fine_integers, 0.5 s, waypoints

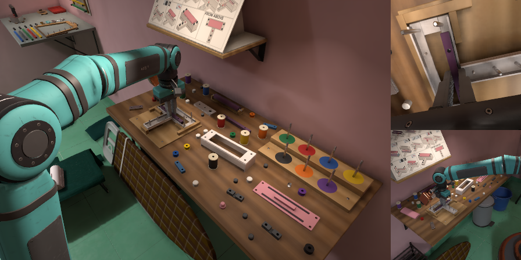R 664 324 36, 0 0 -100, -100 4 0, 11. Camera 214 -334 588, 51 59 -63, 74 -67 -3
66400,32375,3600,21683,-22678,-24,1072

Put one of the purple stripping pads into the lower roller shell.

66375,32304,3801,21664,-22659,-23,2572
